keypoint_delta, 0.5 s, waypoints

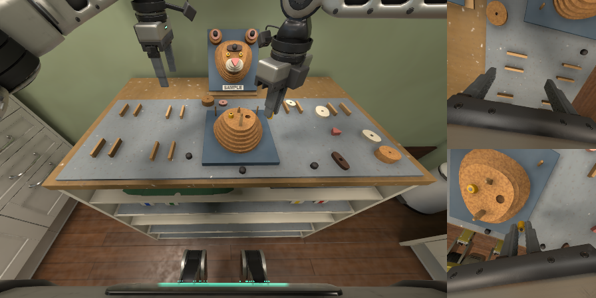R 123 227 319, 0 100 -1, 81 1 59, 14. L -160 191 443, 0 100 0, 0 0 -100, 90. Base. Head 0 50. Camera 351, 0 77 64, 100 0 0

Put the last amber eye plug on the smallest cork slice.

R448508525508500509489500490 L500500500 B500500500
